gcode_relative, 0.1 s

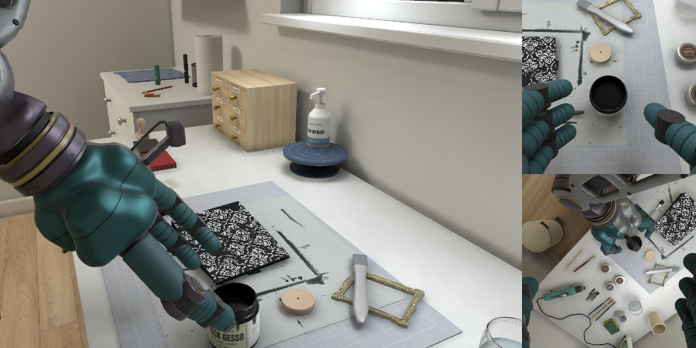R 736 63 515, 0 0 -100, 0 100 0, 202, tips 0 -119 232, 37 116 235, 0 116 235, -37 116 235. L 737 149 112, 44 42 -80, 69 -73 0, 101, tips 0 66 232, 37 -63 234, 0 -63 234, -37 -64 234. Camera 964 -273 465, -30 87 -39, 95 32 0

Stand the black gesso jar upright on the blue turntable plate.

T1 G91 G1 X0.0 Y-0.1 Z0.0
T2 G91 G1 X7.5 Y5.3 Z-12.5 A0.0 B0.0 C0.0 S91.1
